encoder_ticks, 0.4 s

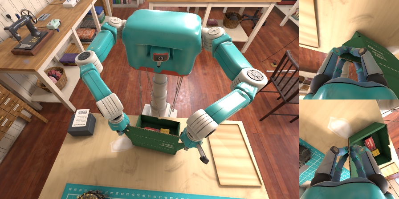R joints 87 21 -64 55 86 -98 -55, 553 -76 1084, -5 0 -100, -25 97 1, 2, tips 0 -6 122, 7 0 122, 0 9 122, -7 0 122. L joints 81 43 -65 71 -90 97 27, 551 222 1085, -6 0 -100, 96 -28 -5, 1, tips 0 6 123, 6 0 122, 0 -8 123, -8 0 122. Torso joints 542. Base. Camera 775 121 1683, -56 -16 -81, -24 97 -2
3038,2292,1321,2674,3023,933,1426,2,0,-6,122,7,0,122,0,9,122,-7,0,122,2968,2542,1307,2852,1022,3154,2357,1,0,6,123,6,0,122,0,-8,123,-8,0,122,542,0,0,2048

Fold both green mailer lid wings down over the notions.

3034,2287,1332,2692,3021,917,1646,0,0,22,98,-31,0,83,-1,-27,86,30,0,83,2967,2545,1308,2879,1031,3164,2576,0,0,-23,97,-31,0,82,0,30,85,30,0,84,542,0,0,2048
